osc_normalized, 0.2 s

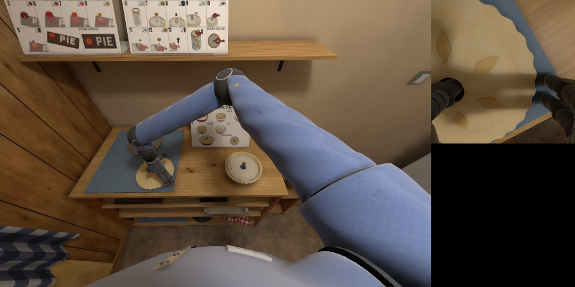R 568 328 32, 1 1 -100, -61 -79 -2, 115, tips 0 -70 176, 15 68 178, -15 68 178. Base. Head 0 49. Camera 136 0 835, 66 0 -75, 0 -100 0

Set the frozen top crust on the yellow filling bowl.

[-0.002, 0.000, 0.020, 0.000, 0.000, 0.000, -0.44, 0.000, 0.031, 0.000, 0.000, -0.027, -0.001, 0.000, -0.024, -0.001, 0.000, 0.000, 0.000, 0.000, 0.000]
